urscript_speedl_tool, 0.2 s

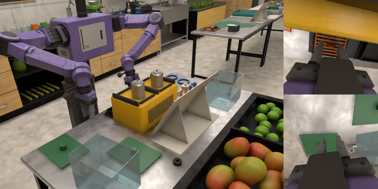R -271 552 911, 0 100 1, 83 0 -56, 30. L -70 661 1340, 20 97 -16, -64 0 -77, 40. Base. Camera 718, -2 45 89, 100 4 0

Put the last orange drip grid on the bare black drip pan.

speedl(in_tool([0.000, 0.000, 0.000, 0.00, 0.00, 0.00]), a=5) # right
rq_move(174) # right
speedl(in_tool([0.022, -0.097, -0.085, -0.01, 0.00, 0.04]), a=5) # left
rq_move(147) # left
set_base([0.000, 0.000, 0.00])
